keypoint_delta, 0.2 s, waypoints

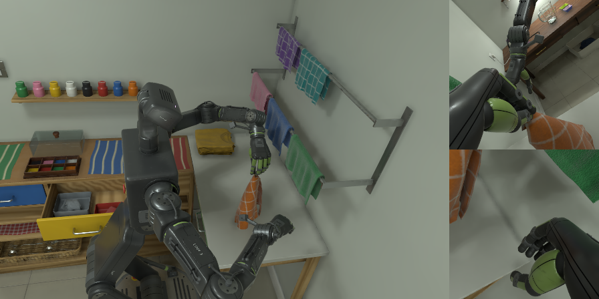R 302 1011 823, 20 95 24, 59 -31 75, 30, tips 15 24 124, 21 69 125, 4 70 126, -13 70 121, -27 72 109. L 203 864 1003, 3 97 -25, -14 25 96, 0, tips 14 -44 124, 23 -47 125, 4 -50 127, -13 -47 122, -27 -49 109. Base. Camera 1383, 6 60 79, 100 -10 0

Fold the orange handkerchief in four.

R500500500t500500500i500500500m500500500r500500500l500499500 L500500500t503479490i497510495m501509495r500500500l500500500 B500500500
